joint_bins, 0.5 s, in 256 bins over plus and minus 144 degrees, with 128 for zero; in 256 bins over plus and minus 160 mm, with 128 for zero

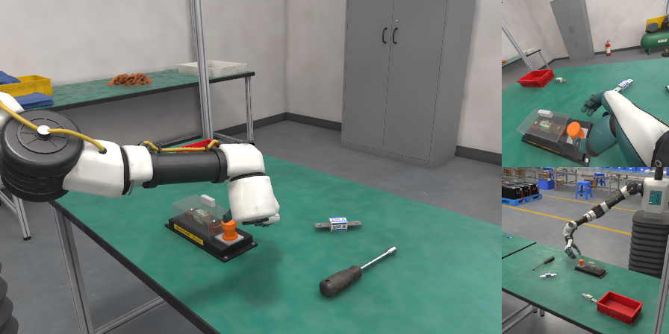R joints 12 52 55 110 -57 -18, 455 -501 101, 20 74 -64, 96 -27 -1, 50, tips 15 14 124, 24 79 125, 6 80 125, -10 40 66, -22 39 60. Torso joints 442. Base. Camera -220 -972 513, 79 51 -35, 53 -85 -4

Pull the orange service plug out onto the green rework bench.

129 124 126 126 129 126 133 128 128 128 128 128 128 128 128 128 128 128 128 128 128 128 128 128 128 128
